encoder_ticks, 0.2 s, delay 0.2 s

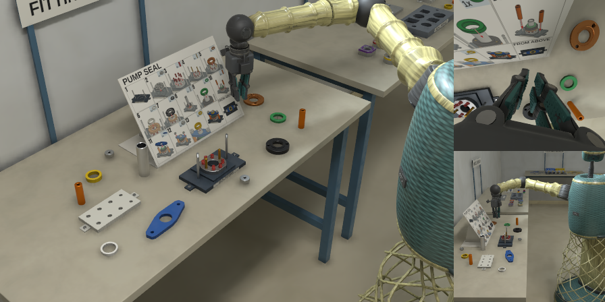R joints 115 82 68 111 94 92 -86, 609 -539 134, 0 0 -100, -91 -41 0, 14. Torso joints 620. Base. Camera 632 1157 1112, 1 -81 -58, -100 -1 0
3359,2985,2823,3312,3120,3091,1071,14,620,0,0,2048

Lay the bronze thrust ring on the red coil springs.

3367,3067,2804,3270,3082,3096,1049,14,620,0,0,2048
